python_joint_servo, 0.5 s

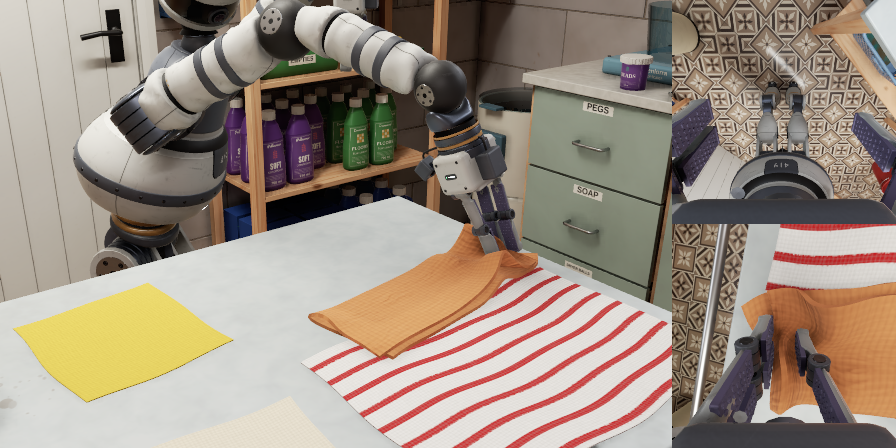R joints 146 5 -33 58 36 -53 -3, 603 -403 28, 38 -6 -92, -52 -83 -17, 20. L joints 157 8 85 76 -45 -102 71, 343 -7 196, 0 0 -100, 0 -100 0, 120. Torso joints 391. Camera 543 -1384 451, -15 91 -38, 99 16 -1
right.servo_j([2.553, 0.083, -0.584, 1.010, 0.632, -0.930, -0.058])
right.gripper.move(0.020)
left.servo_j([2.737, 0.131, 1.480, 1.321, -0.788, -1.781, 1.241])
left.gripper.move(0.120)
torso.move(0.391)

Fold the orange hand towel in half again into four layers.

right.servo_j([2.573, 0.127, -0.567, 1.048, 0.644, -0.905, -0.107])
right.gripper.move(0.010)
left.servo_j([2.738, 0.125, 1.480, 1.314, -0.788, -1.784, 1.239])
